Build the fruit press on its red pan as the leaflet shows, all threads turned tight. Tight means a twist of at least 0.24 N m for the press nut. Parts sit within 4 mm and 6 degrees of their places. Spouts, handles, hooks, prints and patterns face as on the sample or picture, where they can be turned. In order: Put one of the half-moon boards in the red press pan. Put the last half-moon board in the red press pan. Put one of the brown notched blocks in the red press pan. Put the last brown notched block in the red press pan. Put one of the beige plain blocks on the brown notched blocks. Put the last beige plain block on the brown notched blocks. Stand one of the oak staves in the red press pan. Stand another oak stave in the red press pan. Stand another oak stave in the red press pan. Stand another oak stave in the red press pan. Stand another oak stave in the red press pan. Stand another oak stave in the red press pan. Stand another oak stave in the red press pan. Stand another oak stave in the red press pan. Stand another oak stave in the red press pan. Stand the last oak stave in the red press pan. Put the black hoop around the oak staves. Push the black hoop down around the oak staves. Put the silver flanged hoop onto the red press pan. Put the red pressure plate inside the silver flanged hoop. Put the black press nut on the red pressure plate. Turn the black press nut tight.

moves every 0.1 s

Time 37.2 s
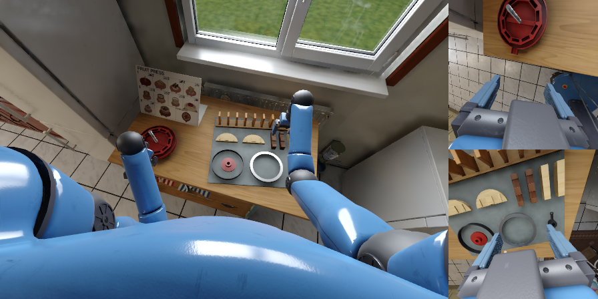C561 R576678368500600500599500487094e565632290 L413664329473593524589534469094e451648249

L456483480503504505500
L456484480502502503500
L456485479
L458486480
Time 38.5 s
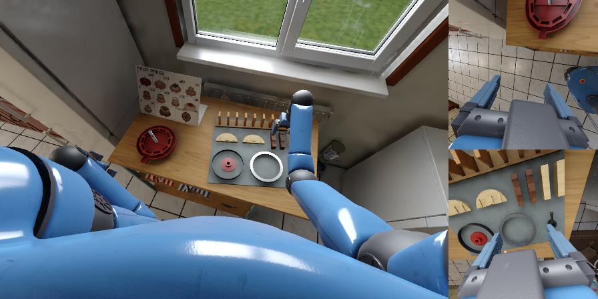C561 R576678368500600500599500487094e564632290 L382653314470591527586538467094e447648255

B501509498
B503519495
B505528492
R496499501 B506537490
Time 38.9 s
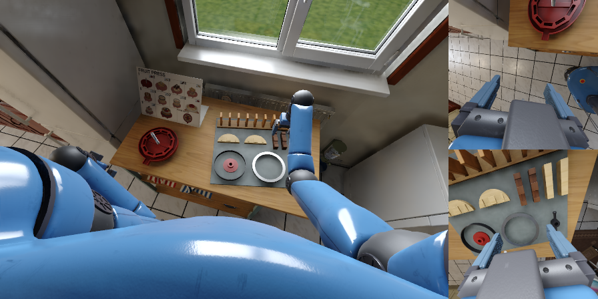C561 R575678368499600500599501487094e563632291 L381653314470591527586539467094e445648256

B506544489
B507551487
B508555486
B509557485
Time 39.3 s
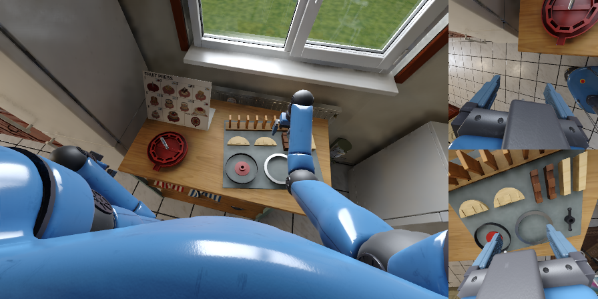C561 R576678368500600500599500487094e564632290 L382653314470591527586538467094e447648255

B509559484
B510560484
B509560484
B509558485
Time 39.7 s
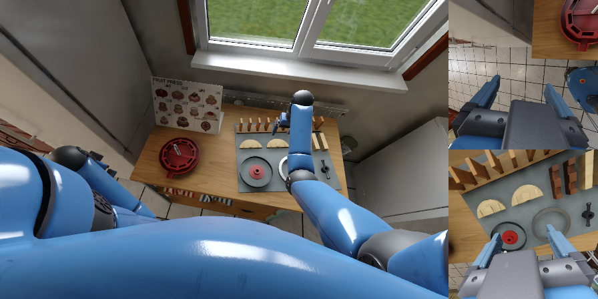C561 R576678368500600500599500487094e564632290 L382653314470591527586538467094e447648255

B508554486
B507549487
B506542488
B505535490
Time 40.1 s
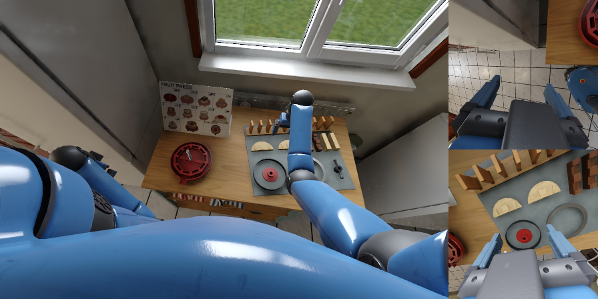C561 R577677368500600500599500487094e566632290 L383654314470592527587538467094e448648255

B504527493
B503518495
B502509498
hold
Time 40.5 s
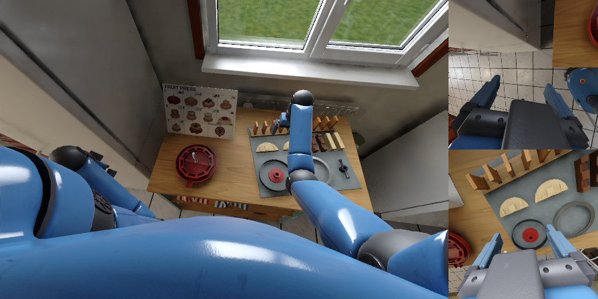C561 R577678368500600500599500487094e566632290 L383654314470592527587538467094e448648255

hold
hold
hold
hold
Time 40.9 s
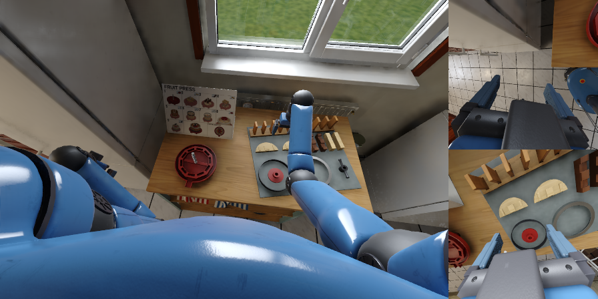C561 R576678368500600500599500487094e564632290 L382653314470591527586538467094e446648255

hold
hold
hold
hold
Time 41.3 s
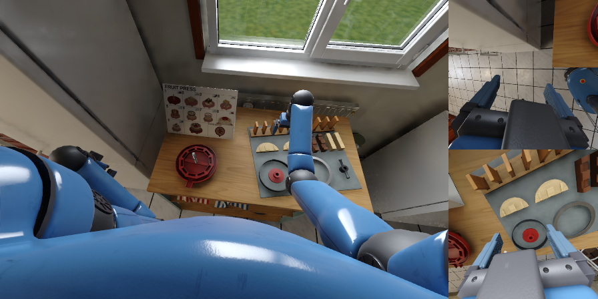C561 R576678368500600500599500487094e565632290 L382654314470592527587538467094e447648255

hold
R500502500 L500501500
R499506500e500507500 L499507500e500507500
R499512500e500514500 L499514500e500514500
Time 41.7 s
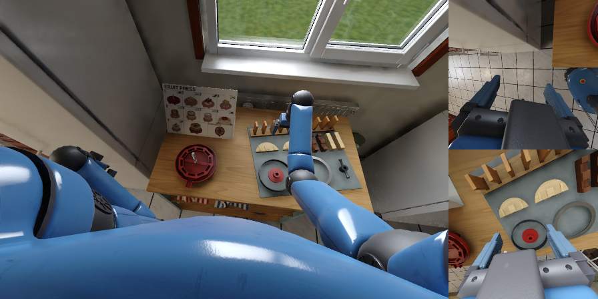C561 R576678368500600500599500487094e564632290 L382654314470591527586538467094e447648255

R500519500e500519500 L500519500e500519500
R501524500e500521499 L501523500e502520498
R501525500e500521499 L501524500e502521498
R500523500e500521500 L500523500e501520499
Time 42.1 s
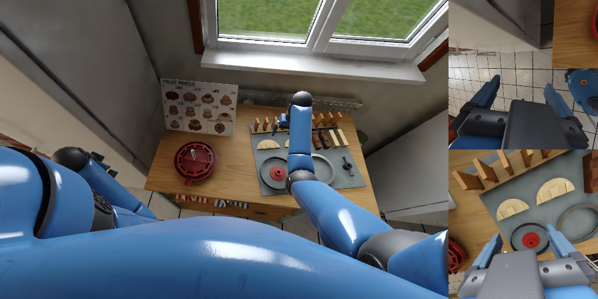C561 R576679368500600500599500487094e564632290 L382655314470591527586538467094e448648254

R500520500e500520500 L500521499e500520500
R500519499e500520500 L500520499e500520500
R500518500e500520500 L500518500e499520501
R500520500e500520500 L500520500e499520500
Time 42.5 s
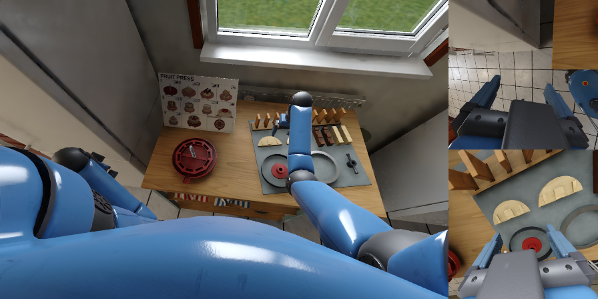C561 R576679368500600500599500487094e565632290 L382655314470591527587538467094e448648254

R500520500e500520500 L500520500e500520500
R500519500e500520500 L500519500e499520501
R500518500e500520500 L500518500e499520501
R500519500e500520500 L500519500e500520500
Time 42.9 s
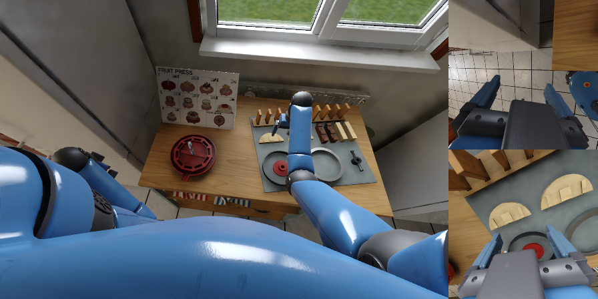C561 R576679368500600500599500487094e564632290 L382655314470591527586538467094e448648254

R500519500e500520500 L500519500e500520500
R500517499e500520500 L500517500e499520501
R500513500e500519501 L500513500e496520503
R500507500e500512501 L500507499e497512502
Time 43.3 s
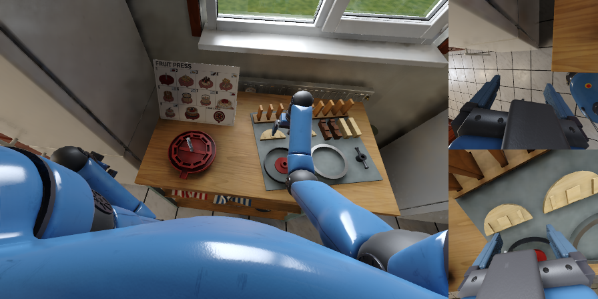C561 R576678368500600500599500487094e564632290 L382654314470591527586538467094e447648255

hold
hold
hold
hold
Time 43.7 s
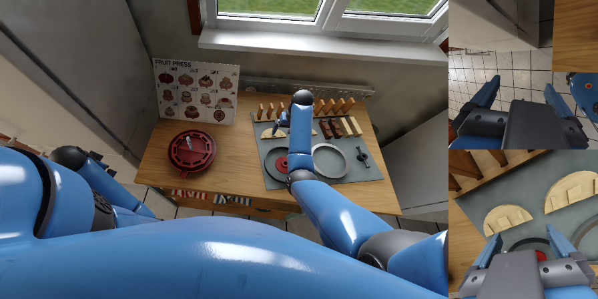C561 R576677368500600500599500487094e565632290 L382653314470591527586538467094e447648255

R501501500
R506501502
R513500504500498500500
R525500508500495500500
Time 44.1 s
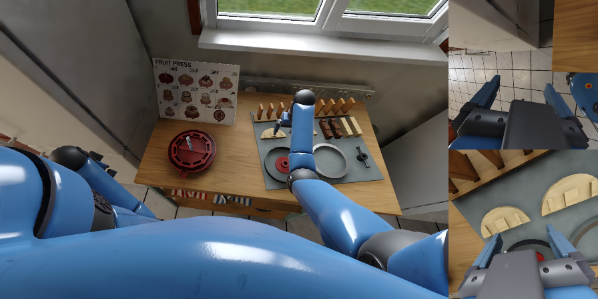C561 R579678369500600500599500488094e566631291 L382653314470591527586538467094e447648255

R535500512500493500460
R541502515500491500460
R542503516500490500460
R539502515500491500500
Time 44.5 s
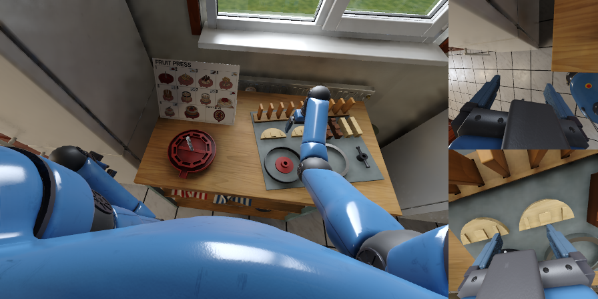C561 R596679375499600499600501501094e574623299 L382653314470591527586538467094e447648255

R533501513501493499500
R522501509501496499463
R513501505
R506500502
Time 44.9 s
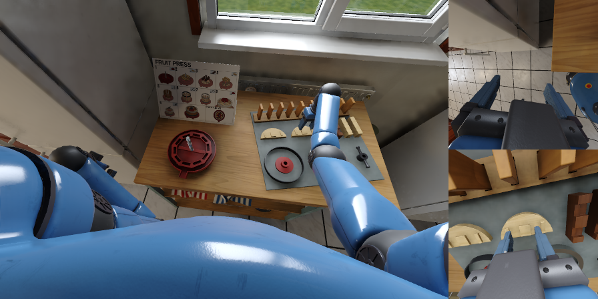C561 R607679379500600500600500508046e580616304 L382653314470591527586538467094e447648255

hold
hold
hold
hold
R500504500
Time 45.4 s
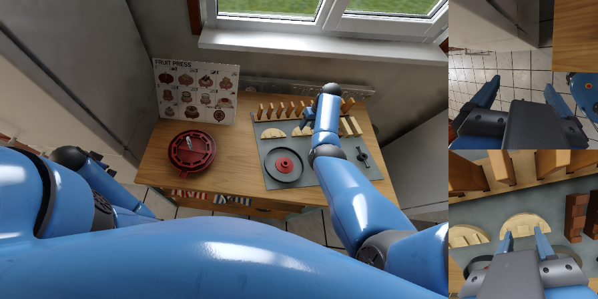C561 R607679379500600500600500508046e580616304 L382653314470591527586538467094e447648255

R500508500
R500512501
R500514501500499500500
R500512501
